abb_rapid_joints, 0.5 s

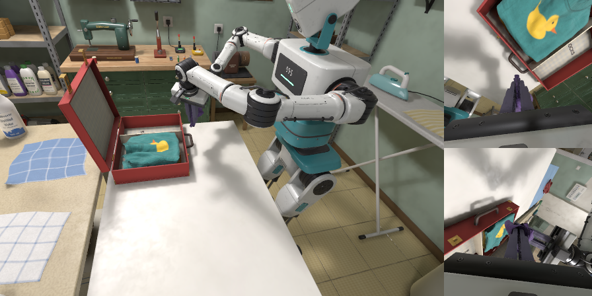R joints 92 75 -115 125 151 -4 171, 470 -121 173, 52 79 -34, -15 48 87, 4. L joints 93 5 -90 67 -72 78 117, 485 -96 153, -12 -33 -94, 83 -55 9, 10. Torso joints 345. Base. Camera 618 729 681, -24 -74 -63, -96 26 7
T_ROB_R: MoveAbsJ [91.7,74.7,-114.6,125.1,151.0,-4.1,171.3], vmax, fine, tool0;
T_ROB_R: g_MoveTo 4.4;
T_ROB_L: MoveAbsJ [93.4,4.5,-90.2,67.2,-71.7,77.7,116.9], vmax, fine, tool0;
T_ROB_L: g_MoveTo 10.3;
Set_torso [344.6];
Set_base [0.0,0.0,0.0];

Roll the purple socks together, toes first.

T_ROB_R: MoveAbsJ [92.2,75.4,-115.0,125.4,150.8,-4.4,171.4], vmax, fine, tool0;
T_ROB_R: g_MoveTo 9.5;
T_ROB_L: MoveAbsJ [93.5,4.5,-90.2,67.4,-71.7,77.6,116.9], vmax, fine, tool0;
T_ROB_L: g_MoveTo 8.0;
